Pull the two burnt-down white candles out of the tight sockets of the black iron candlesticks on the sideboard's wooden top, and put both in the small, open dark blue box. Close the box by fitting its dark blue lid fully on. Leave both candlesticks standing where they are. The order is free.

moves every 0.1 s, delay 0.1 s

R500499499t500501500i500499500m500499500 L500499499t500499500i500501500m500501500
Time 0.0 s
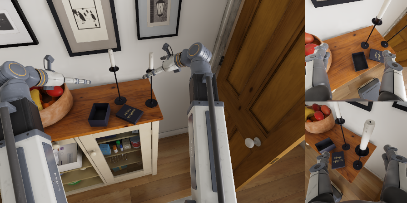C545 R502606410436557552558492581126t500425646i512574647m488574647e541579355 L413606386522564574597495475126t500575645i512426647m488426647e410577321

R505504499500500501500t500509500i500491500m500491500 L508497501t500491500i500509500m500509500
R513513499500501502500t500512500i500488500m500488500 L519495504501500500500t500488500i500512500m500512500
R520524500500502503500t500511500i500489500m500489500 L533492507502501500500t500489500i500511500m500511500
R522533500500503504500t500508499i500490499m500490499 L542491509503501500500t500492500i500511500m500511500
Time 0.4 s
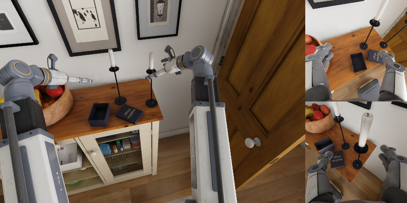C545 R506609410436556552559493580112t500435646i512564647m488564647e543582355 L417605388522563574597495475112t500565646i512436647m488436647e413577322

R518541501499504504500t500507500i500489500m500489500 L548490511503501500500t500493500i500511500m500511500
R510547501499504504500t500506500i500489500m500489500 L551489512503501500500t500494500i500511500m500511500
R501550503499505503500t500506500i500488500m500488500 L553489513503501500500t500494500i500511500m500511500
R494550503499505502500t500507500i500489500m500489500 L553488513503501500500t500494500i500511500m500511500
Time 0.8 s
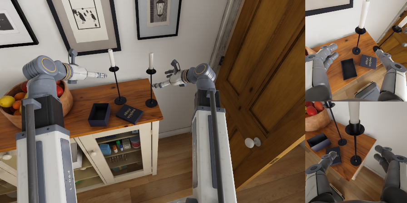C545 R511627411435553555563498577091t500443646i512551647m488551647e548596353 L436602393523560576596497474091t500557646i512448647m488448647e427575324

R490546503499505500500t500508500i500489500m500489500 L553489513503501500500t500493500i500511500m500511500
R489540503499504500500t500508500i500488500m500488500 L553489512504501500500t500492500i500512500m500512500
R490531503499503500500t500509500i500488500m500488500 L554489512504501500500t500491500i500512500m500512500
R493523502500503500500t500509500i500488500m500488500 L554488512504501500500t500491500i500510500m500510500
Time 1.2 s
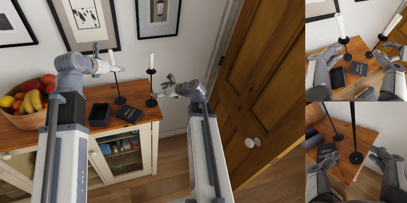C545 R508645413438553558568500573069t500452646i512538647m488538647e545611352 L458598399523557579596498473070t500549646i512462647m488462647e444574328

R496514501t500509500i500495500m500495500 L553488513503502500500t500491500i500505500m500505500
R497507499t500510500i500495500m500495500 L552489512503502499500t500491500i500504500m500504500
Rt500512500i500497500m500497500 L548490511503501499500t500489500
Rt500503499i500496499m500496499 L543491509503501500500t500494499i500507499m500507499
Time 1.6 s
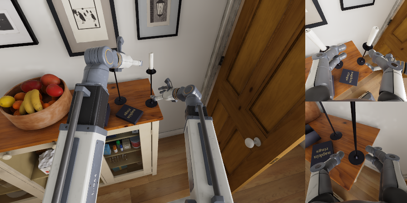C545 R506651413439553559570500572049t500463646i512529647m488529647e542617352 L479593404525554580596499471052t500538646i512469647m488469647e460571332

Rt500511497i500489497m500489497 L535492507i500501500m500501500
Rt500503499i500498499m500498499 L527494506502501500500t500498500i500499500m500499500
Rt500512498i500493499m500493499 L517496503t500498500
Rt500500501i500505501m500505501 L508498501
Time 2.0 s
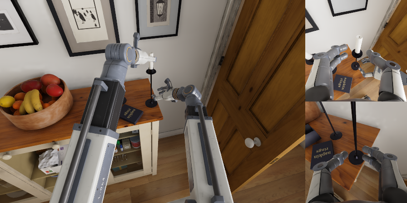C545 R506651413439553559570499572034t500472644i512523645m488523645e542617352 L492591408525552582595500470044t500533645i512471647m488471647e472570335

Ri500504501m500504501 L502498499
hold
Rt500498501
hold
hold
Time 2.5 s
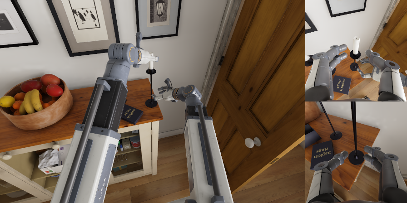C545 R506651413439553559570499572038t500472646i512526646m488526646e542617352 L493591408526551582595500470044t500531645i512470647m488470647e473570336

hold
hold
L499498498
R500498498 L499497498
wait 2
R499498499
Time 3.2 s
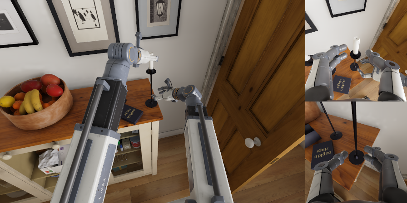C545 R506651413439553559570500572038t500472646i512526646m488526646e542617352 L493590408526551582595500470044t500531645i512470647m488470647e473570336

hold
R498499500t500505500i500496500m500496500 L500500501t500495500i500505500m500505500
R493503505 L503504509
R487508510t500505500i500496500m500496500 L507509518t500495500i500505500m500505500
R485510513t500505500i500496500m500496500 L508512523t500493498i500506498m500506498
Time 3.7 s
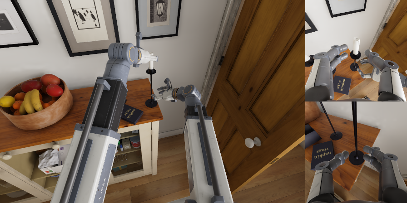C545 R505651414439553559570499572032t500475646i512524646m488524646e541617353 L493591409526551582595500470038t500528645i512473647m488473647e474570337

R486510512t500505500i500496500m500496500 L508512522t500499500i500501500m500501500
R489508509i500496500m500496500 L506510517
R492505506t500507498i500495499m500495499 L504507512
R495502503t500501500i500498500m500498500 L502503506
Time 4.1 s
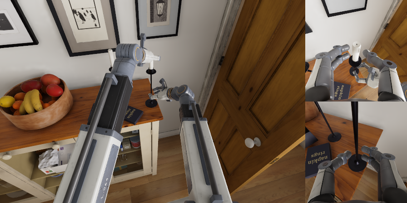C545 R499655419439553559570500572022t500480646i512520646m488520646e537621357 L497596418526552582595500470031t500525645i512476646m488476646e476574345

R497500501t500506498i500496499m500496499 L501500502
Rt500497501i500501501m500501501
R500499499i500501501m500501501
Rt500496501
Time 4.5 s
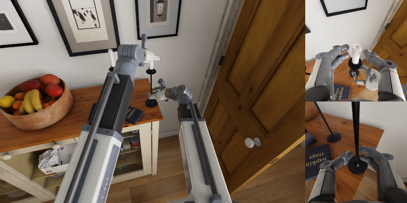C545 R498656420439553559570500572015t500485644i512517646m488517646e536622359 L497597420526551582595500470033t500526645i512476647m488476647e477575347

hold
Rt500501500i500499500m500499500 Lt500499500i500501500m500501500
Rt500505500i500495500m500495500 Lt500495500i500505500m500505500
hold
Rt500505500i500495500m500495500 Lt500495500i500505500m500505500
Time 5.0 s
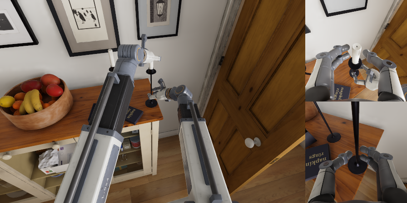C545 R498656420439553559570500572015t500484645i512516647m488516647e536622359 L497597420526551582595500470028t500523645i512478647m488478647e477575347

Rt500505500i500495500m500495500 Lt500495500i500505500m500505500
Rt500505500i500495500m500495500 Lt500495500i500505500m500505500
Rt500505500i500494500m500495500 Lt500495500i500505500m500505500
Rt500505500i500499499m500494499 Lt500501500i500505500m500505500
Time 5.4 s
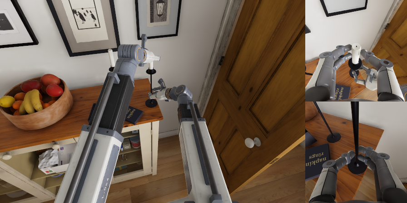C545 R498656420439553559570500572004t500489645i512511647m488510647e536622359 L497597420526551582595500470018t500518646i512483647m488483647e477575347

Rt500501499i500498499m500498499 Lt500496499i500503499m500503499
Rt500507497i500493497m500494497 Lt500489496i500507497m500507497
Rt500512493i500488495m500490495 Lt500482492i500510495m500510495
Rt500515492i500486494m500488494 Li500511495m500511495
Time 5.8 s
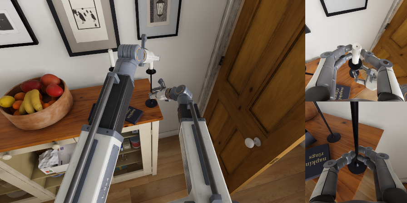C545 R498656420439553559570499572001t500491645i512510647m488509647e536622359 L497597420526551582595500470015t500517646i512485647m488485647e477575347

Rm500489495 Lt500484493i500513495m500513495
L500496498
Rm500490496 L500493498
L500490499
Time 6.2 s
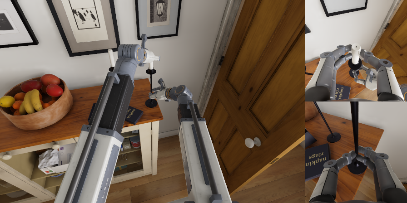C545 R498656420439553559570500572000t500492644i512509647m488507645e536622359 L497597420526552582595500470014t500516645i512484646m488484646e477575347

L500488499
L499486499
L499485498
L500485499
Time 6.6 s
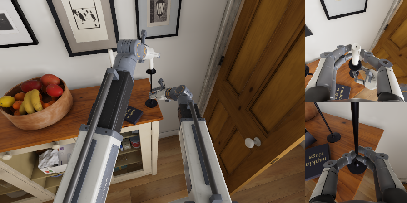C545 R498656420439553559570499572000t500492644i512509647m488507645e536622359 L497593420526551582595500470014t500516645i512484646m488485646e477571347

L500484499
L500488499
hold
L500498498
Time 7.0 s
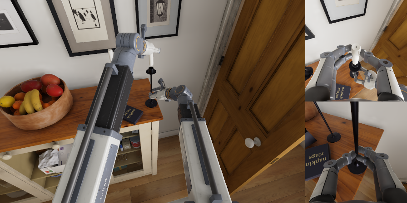C545 R498656420439553559570499572000t500492644i512509647m488507645e536622359 L497588420526551582595500470014t500516645i512484646m488485646e477567348

L500498498
hold
Rt500510496i500490496m500493498 L497499498
Rt500503499i500497499m500498500 L488504494496499500500
Rt500499500i500501500m500501500 L477510490491499500500
Rt500498500i500502500m500502500 L466515486487499501500
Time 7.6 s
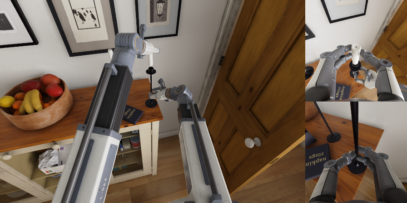C545 R498656420439553559570500572000t500491645i512510647m488507646e536622359 L496589419525553581595500470014t500516645i512484646m488485646e476567347

Rt500497499i500503499m500504499 L460520484484499501500
Rt500496500i500505500m500505500 L457525483482499501500
R500498498t500487500i500513499m500516500 L457529483481499500500
R504495495t500484501i500514500m500516501 L457532484481499500500
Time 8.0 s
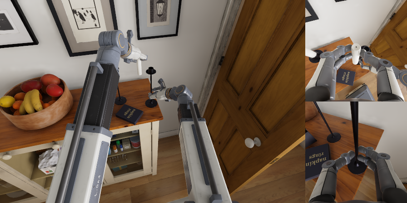C545 R498656420439553559570500572007t500488645i512513647m488511645e536622359 L481597413524569569596494472014t500516645i512485646m488485646e465566349

R508491491 L458534485481499501500
R513488487 L459535486481499501500
R514486484 L459535486480499501500
R514486485 L459536487480499501500
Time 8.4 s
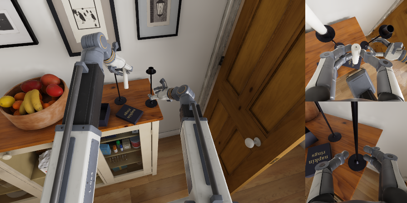C545 R501654417439553559570500572036t500473646i512526647m488526646e538620356 L464612407523584549596488476014t500516645i512485646m488485646e451570354

R511489488 L460537489480499501500
R506493493 L461538491480498501500
L461538492480498501500
L462538493480499501500
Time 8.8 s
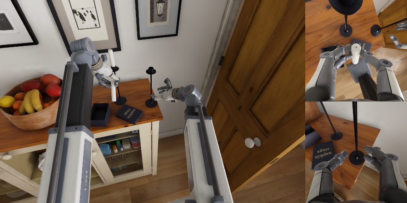C545 R506650413439553559570499572037t500472646i512527647m488526646e542617351 L448627402522594525597482482014t500516645i512485646m488485646e438577363

L464537495480499501500
L468533496482499501500
L473528497485499501500
L480521497489500500500
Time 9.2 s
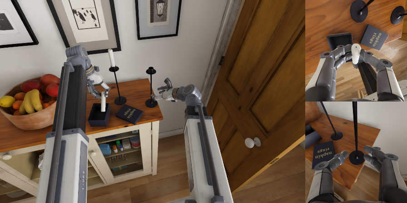C545 R506650413439553559570499572037t500472646i512527647m488526646e542616351 L434643399521598499597479489014t500516645i512485646m488485646e426588376

L485515498492500500500
L492508498495500500500
L497502499
R501498499
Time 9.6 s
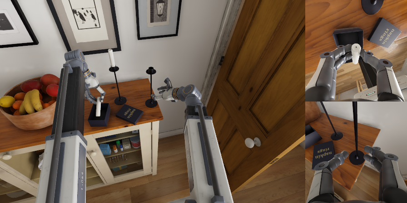C545 R506650413439553559570499572037t500472646i512527647m488526646e542617351 L427650398521597487597477492014t500516645i512485646m488485646e420594382

L500498499500500501500
hold
hold
hold
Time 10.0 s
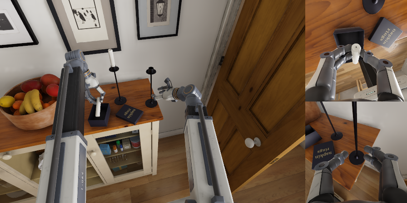C545 R506650413439553559570500572037t500472646i512527647m488526646e542616351 L427650398521597486597478492014t500516645i512485646m488485646e421594383

hold
hold
L501498499
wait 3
L502509498499501500500
L503520498498502500500
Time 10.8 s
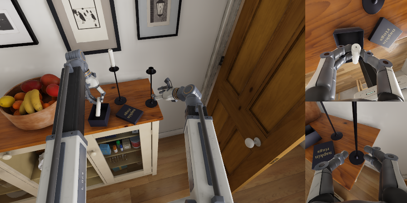C545 R506650413439553559570499572037t500472646i512527647m488526646e542616351 L427650398521597486597478492014t500516645i512485646m488485646e421594383

L503526498
L502524498
L501520496500500501500
L500517495
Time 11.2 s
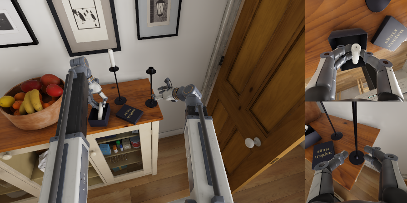C545 R506650413439553559570499572037t500472646i512527647m488526646e542616351 L428660398520597484597478491014t500516645i512485646m488485646e422602383

L500512496
L500508497
L500503498
hold
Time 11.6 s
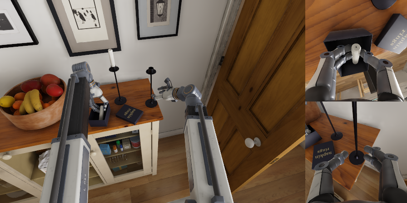C545 R506650413439553559570499572037t500472646i512527647m488526646e542616351 L428665397520597484597479491014t500516645i512484646m488485646e422607382

hold
Lt500489496i500510496m500509497
Lt500496499i500504499m500503499
Lt500501500i500499500m500499500
Lt500502500i500498500m500498500
Lt500503500i500497500m500497500
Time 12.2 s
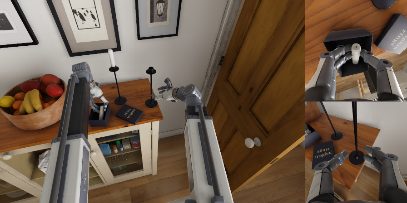C545 R506650413439553559570499572037t500472646i512527647m488526646e542616351 L428665397520597484597479491017t500517645i512483647m488484646e422608382

Li500497500m500497500
hold
Lm500498500
L500498499t500501500
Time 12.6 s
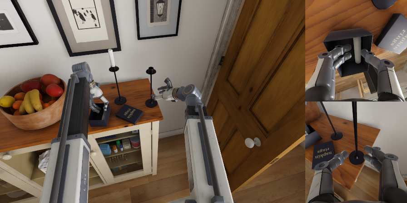C545 R506650413439553559570499572037t500472646i512527647m488526646e542616351 L428665397520597484597479491022t500520645i512480647m488481646e422608382

L500491499m500499500
R499499497499500500500 L500482499t500502500
R494498489497500500500 L501472499501500500500
R486498481495501500500 L501466499502500500500
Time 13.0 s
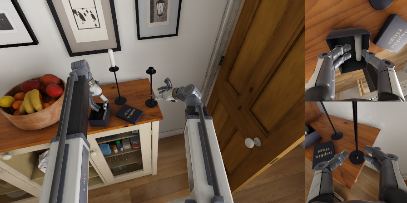C545 R505650412439554559570500572037t500472646i512527647m488527646e542616351 L428661397520597484597479491024t500521645i512480647m488480646e422605382

R475498478494502500500 L503460501508498501500
R465498481495503500500 L504458503513497501500
R456498491497505500500 L507458504517497502500
R450498501499507500500 L508460505518496502500
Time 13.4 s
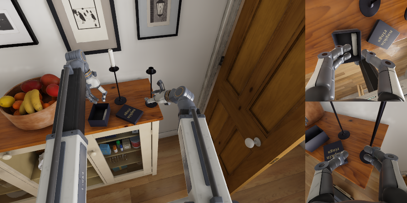C545 R495650405441558557572505569037t500472646i512527647m488527646e534614346 L429646398519598497598481491025t500522645i512480647m488480646e424592378

R448499509502509500500 L510462505519496502500
R449499512504510500500 L510463505519496502500
R451499513505510500500 L511463505519496502500
R452499514505510500500 L512464505519496502500
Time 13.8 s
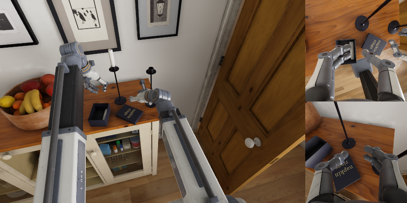C545 R474650409449557565580503560037t500472646i512527647m488527646e516615345 L433631401515596523599487492025t500522645i512480647m488480646e429580365

R457499513505509501500 L513464506519496502500
R463499512504507501500 L513464506519496503500
R472499509503506501500 L513465506519496503500
R480499506503505500500 L514465506519496502500
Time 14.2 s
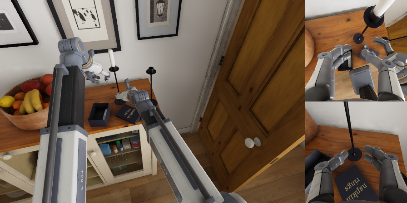C545 R458650414457553573586501551037t500472646i512527647m488527646e498617347 L438617405509587548600492495025t500522645i512480647m488480646e436573354

R489499503 L514465506519496502500
R495499501 L514465506519497502500
L514466506518497503500
L513467506518496502500
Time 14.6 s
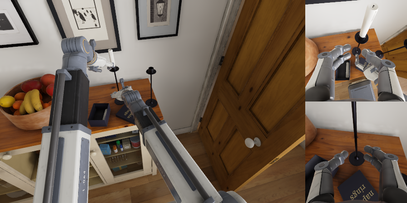C545 R454650416459551576588500548037t500472646i512527647m488527646e491618348 L443603408504573569600497498025t500522645i512480647m488480646e443569345

L512470505517496502500
L510474504515497502500
L509480503511498502500
L506485502508499501500
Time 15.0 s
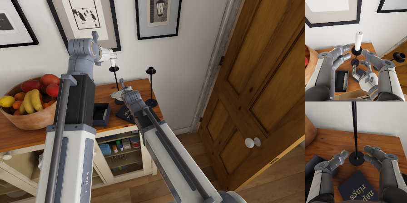C545 R454650416459551576588500548037t500472646i512527647m488527646e491618348 L447592411498556583600500502025t500522645i512480647m488480646e449568339

L504491501505499500500
R500498499 L501495500503499500500
hold
hold
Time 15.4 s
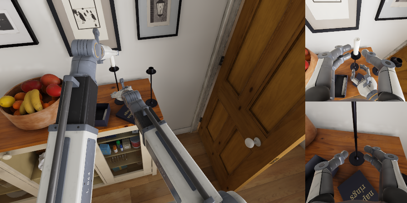C545 R454650416459551576588500548037t500472646i512527647m488527646e491618348 L449588412497551586600500504025t500522645i512480647m488480646e452568337

hold
R496503505t500506500i500495500m500496500 L501504509t500504500i500496500m500496500
R492507512 L501509519
R489510517i500495500m500496500 L501513526
R490510516t500505500i500495500m500496500 L500513525m500498500
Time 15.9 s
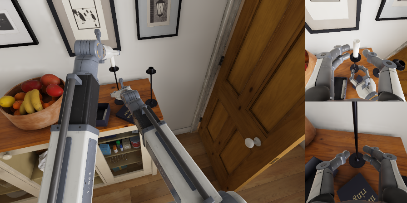C545 R452652419459551576588500548029t500477646i512523647m488524646e489619350 L449591417497551586600500504031t500525645i512477647m488477646e452570341

R493508512i500496500m500496500 L500511520
R495505508t500501500i500499500m500499500 L500508514
R498502504t500505498i500496499m500497499 L500504507
R499500501t500501500i500499500m500498500
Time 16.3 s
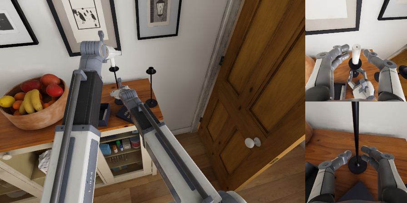C545 R449656424459551576588500548023t500480646i512519647m488520646e486622356 L449596425497551586600500504033t500526645i512476647m488476647e452573349

R500499500t500504499i500497499
Rt500507498i500495499m500495499
Rt500498500i500500501m500499500
Ri500502501
Ri500503501
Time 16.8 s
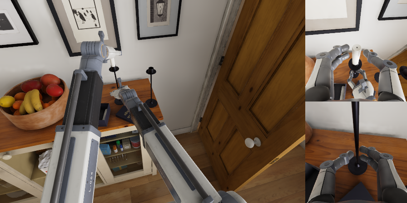C545 R448656424459551576588500548013t500486644i512515646m488517646e486622356 L449596425497551586600500504033t500526645i512476647m488476647e452574350

Rt500498501m500501501
L501499497
hold
hold
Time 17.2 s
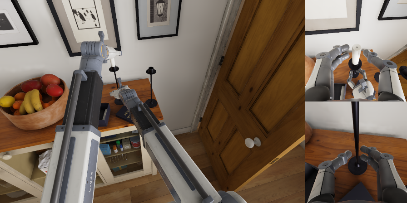C545 R448656424459551576588500548020t500481645i512518647m488518647e486622356 L449596425497551586600500504033t500526645i512476647m488476647e452574349

hold
Rt500504500i500495500m500495500 Lt500496500i500505500m500504500
Rt500505500i500494500 Lt500495500i500506500m500505500
Rt500505500m500494500 Lt500495500
Rt500505500i500494500m500494500 Lt500495500i500506500m500505500
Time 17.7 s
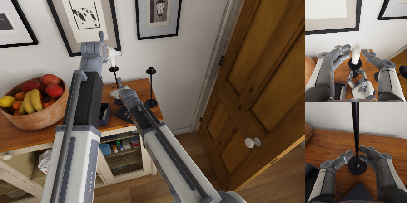C545 R448656424459551576588500548013t500485645i512514647m488514647e486622356 L449596425497551586600500504026t500522645i512480647m488479647e452574349

Rt500505500i500494500m500494500 Lt500495500i500506500m500505500
Rt500505500i500494500m500494500 Lt500495500i500506500m500505500
Rt500505500i500500499m500499499 Lt500498500i500501499m500505500
Rt500501500i500497499m500498499 Lt500501500i500501499m500505500
